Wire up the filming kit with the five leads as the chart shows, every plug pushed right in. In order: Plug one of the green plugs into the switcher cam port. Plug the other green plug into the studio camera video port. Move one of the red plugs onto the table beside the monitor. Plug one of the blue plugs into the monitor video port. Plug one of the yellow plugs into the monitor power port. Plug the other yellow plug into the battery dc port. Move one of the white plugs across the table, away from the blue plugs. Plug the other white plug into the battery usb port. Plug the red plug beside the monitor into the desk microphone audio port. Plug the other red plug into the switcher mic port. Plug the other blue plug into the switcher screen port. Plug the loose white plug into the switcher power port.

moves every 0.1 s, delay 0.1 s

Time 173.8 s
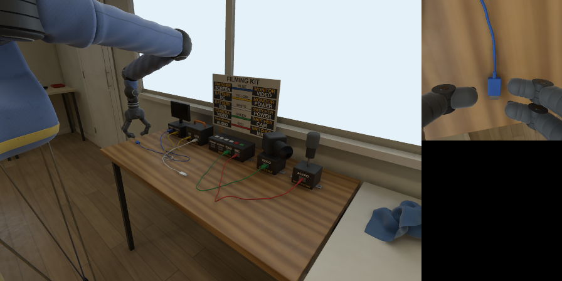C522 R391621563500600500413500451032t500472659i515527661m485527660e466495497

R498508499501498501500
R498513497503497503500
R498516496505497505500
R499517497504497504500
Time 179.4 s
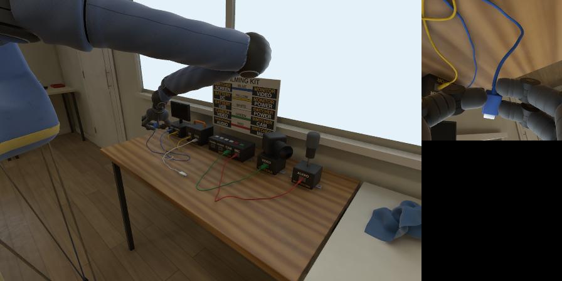C522 R430599536473572564404478484011t500483658i515513658m485519661e530502405

R553498470499516506500e511492440
R553503472498516506500e508493444
R555509474497517505500t500515491i500491495m500484492e505493451
R555513476496517504500t500512493i500494497m500487494e503493459
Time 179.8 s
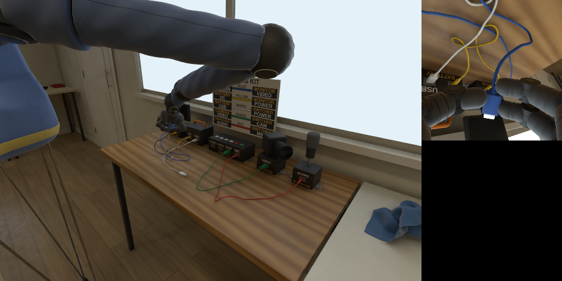C522 R454599524483572568405469508011t500483658i515513658m485519661e534498382

R554516478490517503500e502492476
R553516479483517503500e502489494
R552515482477517502500t500513493i500492497m500486494e502485515
R550516484473515501500t500514492i500491496m500485493e500486534
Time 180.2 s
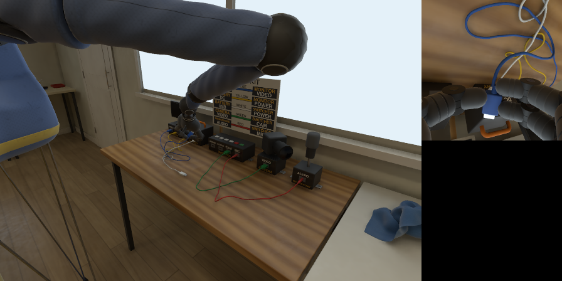C522 R479606513494582557413468537011t500483658i515514659m485519661e535494378

R544518490471513501500t500516490i500490495m500483492
R538521496471511500500
R527523503474509500500
R516523510479506500500
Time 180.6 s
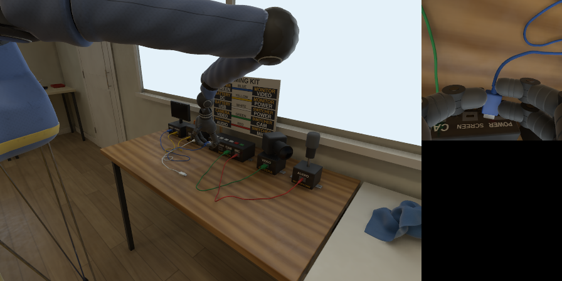C522 R498616509499598522423485562011t500483659i515513659m485518661e533492399

R510520512486503499500
R507514510493501499500
R505508507t500515491m500484492
R503503505499500499500t500514492i500492496m500485493
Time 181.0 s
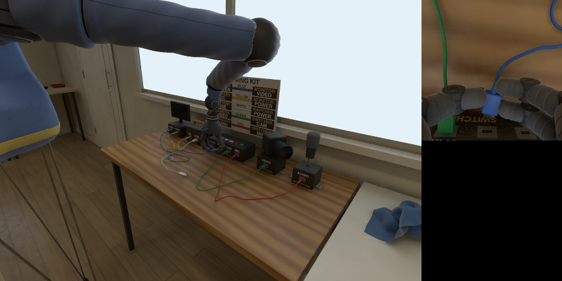C522 R503625512499600506426495567011t500483659i515513659m485518661e530495412

R501500503t500512493i500494497m500487494
hold
hold
hold
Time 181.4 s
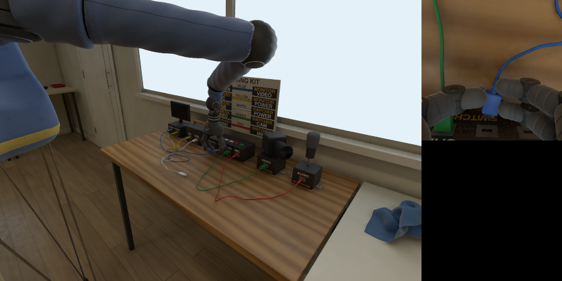C522 R504625514499600505426496567011t500483659i515513659m485518661e529495414

hold
hold
R499498499
hold
R499498499
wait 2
R500497500499498499500e499497505
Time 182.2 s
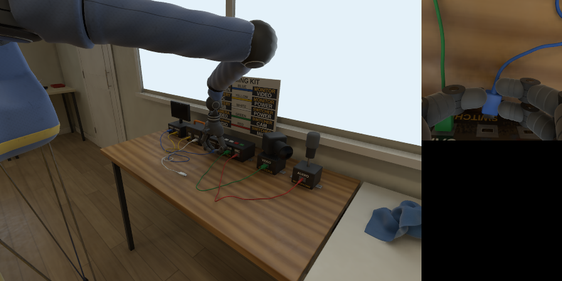C522 R504625514499600505426496567011t500483659i515513659m485518661e530495414

R501496500498496498500
R501496502498495498500
R502496502498495498500
R501496501498496498500
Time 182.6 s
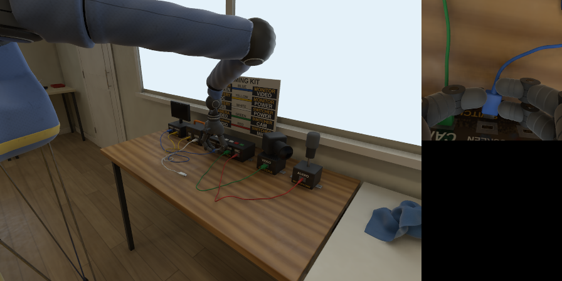C522 R505624514501600502421500562011t500483659i515513659m485518661e529494417

R500497500499497498500
hold
hold
hold
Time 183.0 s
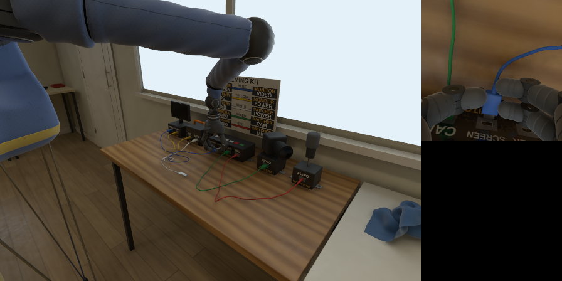C522 R506624514503600501420502560011t500483659i515513659m485518661e529493418

R499498500
R500498501499500500500
R501498502
R502498502
R503498503
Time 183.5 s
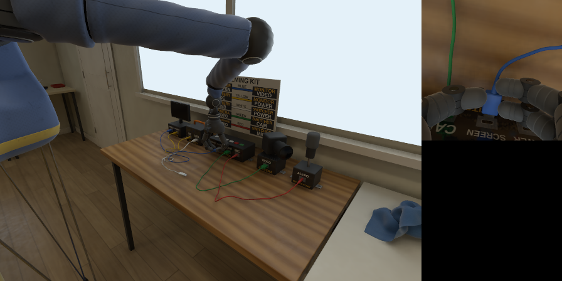C522 R506624515503600500420502560011t500483659i515513659m485518661e528493419

R503498504
R502498504
R502499503
R503499504
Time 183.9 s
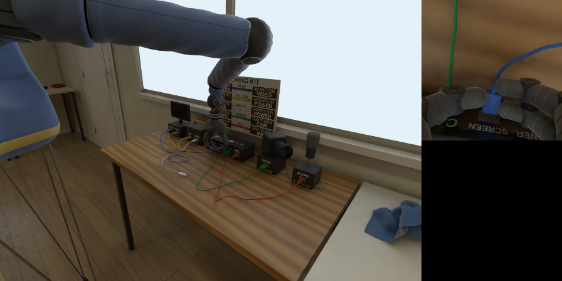C522 R508624517503600500420502560011t500483659i515514659m485519661e528493420

R503498505t500513492i500492495m500486493
R499498499t500515491i500491495m500484492
Rt500516491i500490495
R498499498
